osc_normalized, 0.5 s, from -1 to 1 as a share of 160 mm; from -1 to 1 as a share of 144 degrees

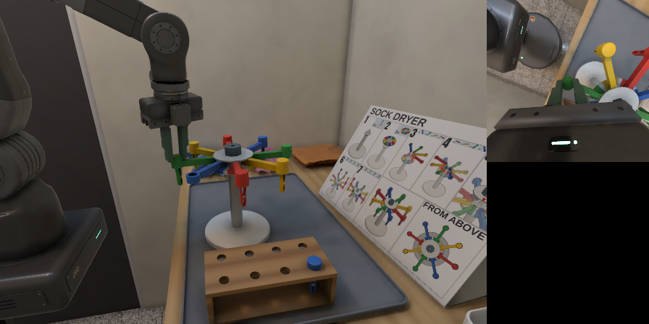R 395 -1 220, -7 12 -99, 87 50 0, 21. Base. Camera 461 -539 396, 13 92 -36, 99 -16 -4

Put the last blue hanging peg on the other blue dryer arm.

[0.002, 0.000, 0.012, 0.000, 0.001, 0.000, 0.31, 0.000, 0.000, 0.000]
